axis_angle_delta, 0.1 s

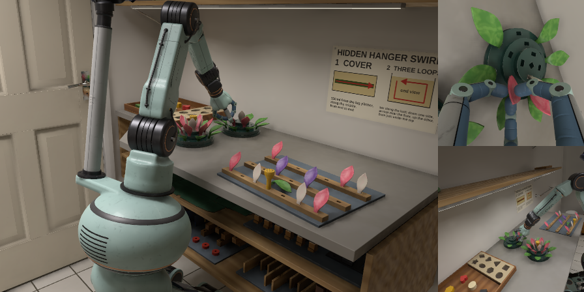R 526 104 73, 55 -9 -83, 26 -93 28, 11, tips 0 -13 132, 13 7 133, -11 6 132. Base. Camera -830 -818 499, 77 55 -32, 59 -81 2

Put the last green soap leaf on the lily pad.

position: -0.1 0.0 0.1; gripper: 1.1; thumb: 0.0 -0.1 0.0; index: 0.0 0.0 0.0; middle: -0.1 0.1 0.1
base: 0.0 0.0 0.0
